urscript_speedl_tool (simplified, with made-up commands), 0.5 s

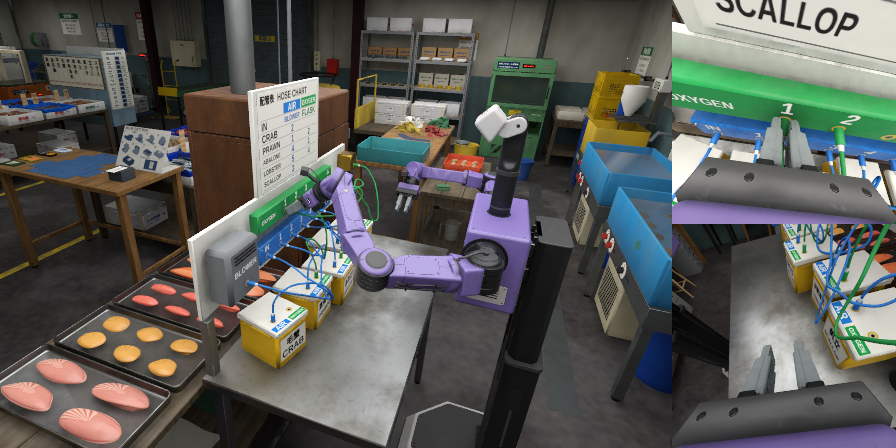R 306 701 1645, -35 64 -68, -89 -1 45, 28. L -136 547 1264, -76 58 30, 37 0 93, 12. Base. Camera 929, 1 43 90, 100 -3 0

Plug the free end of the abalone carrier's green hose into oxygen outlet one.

right: speedl(in_tool([0.002, 0.002, 0.001, 0.00, 0.00, 0.00]), a=5)
right: rq_move(178)
left: speedl(in_tool([0.000, -0.001, 0.000, 0.00, 0.01, 0.00]), a=5)
left: rq_move(180)
set_base([0.000, 0.000, 0.000])
